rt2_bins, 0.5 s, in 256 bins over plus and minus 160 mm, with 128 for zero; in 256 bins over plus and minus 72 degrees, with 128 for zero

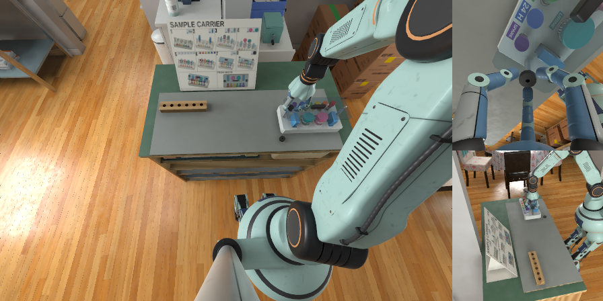R 434 -94 947, -1 0 -100, -100 -6 1, 31, tips 0 -24 146, 21 12 146, -20 12 146. Base. Camera 29 208 1493, 36 -2 -93, -4 -100 0

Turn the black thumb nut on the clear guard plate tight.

0 128 128 128 129 129 228 193 128 128 128 128 128 128 128 128 128 128 128 128
